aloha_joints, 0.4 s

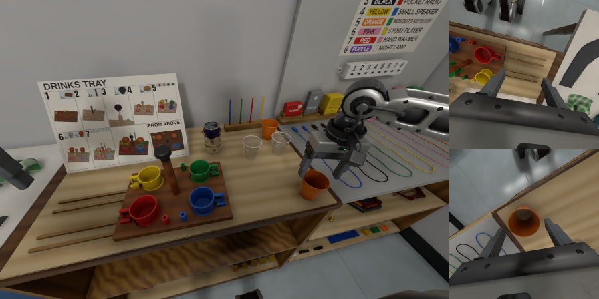R joints 83 80 -82 123 -90 91 -121, 344 -332 110, 0 0 -100, 28 96 0, 82. L joints 117 71 -93 119 -71 106 -130, 345 299 243, 0 0 -100, 0 100 0, 75. Torso joints 344. Base. Head -13 41. Camera 122 -18 444, 73 -16 -66, -22 -98 0
[2.040, 1.244, -1.619, 2.069, -1.239, 1.842, -2.277, 0.68, 1.452, 1.404, -1.438, 2.148, -1.576, 1.595, -2.116, 0.74, 0.344, 0.000, 0.000, 0.000, -0.221, 0.721]

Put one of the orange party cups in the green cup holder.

[2.040, 1.243, -1.620, 2.068, -1.240, 1.842, -2.274, 0.68, 1.411, 1.406, -1.461, 2.151, -1.615, 1.547, -2.114, 0.74, 0.344, 0.000, 0.000, 0.000, -0.221, 0.720]
